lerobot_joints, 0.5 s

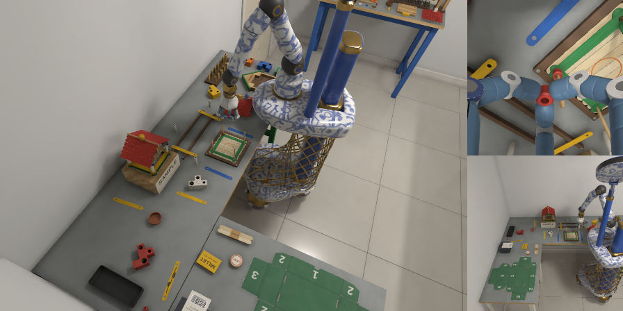R joints -33 22 3 132 -3 25 -51, 331 198 113, 1 0 -100, -1 100 0, 10, tips 0 -13 132, 11 6 132, -12 6 132. Torso joints 583. Base. Camera 140 1222 1183, 9 -59 -80, -98 -19 3
{"j1.pos": -33.3, "j2.pos": 22.2, "j3.pos": 3.3, "j4.pos": 132.5, "j5.pos": -3.4, "j6.pos": 24.7, "j7.pos": -51.2, "grip.pos": 7, "thumb_x.pos": 0.0, "thumb_y.pos": -13.1, "thumb_z.pos": 131.9, "index_x.pos": 11.5, "index_y.pos": 6.0, "index_z.pos": 131.6, "middle_x.pos": -11.6, "middle_y.pos": 6.2, "middle_z.pos": 131.9, "t1.pos": 582.9, "forward.pos": 0.0, "left.pos": 0.0, "turn_left.pos": 0.0}

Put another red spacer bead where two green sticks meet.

{"j1.pos": -49.4, "j2.pos": 19.5, "j3.pos": 5.2, "j4.pos": 134.4, "j5.pos": -4.0, "j6.pos": 26.0, "j7.pos": -32.7, "grip.pos": 0, "thumb_x.pos": 0.0, "thumb_y.pos": -11.5, "thumb_z.pos": 131.3, "index_x.pos": 8.2, "index_y.pos": 4.3, "index_z.pos": 129.3, "middle_x.pos": -8.1, "middle_y.pos": 4.1, "middle_z.pos": 129.3, "t1.pos": 582.9, "forward.pos": 0.0, "left.pos": 0.0, "turn_left.pos": 0.0}
